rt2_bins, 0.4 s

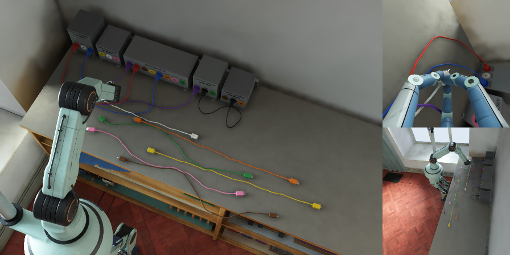R 543 233 872, 22 70 -67, 91 11 41, 5, tips 0 -13 146, 1 1 140, -13 11 147. Base. Camera -202 -557 2512, 41 15 -90, 36 -93 0

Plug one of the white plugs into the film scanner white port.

0 139 157 146 128 119 70 224 128 128 128 128 128 128 128 128 128 128 128 128
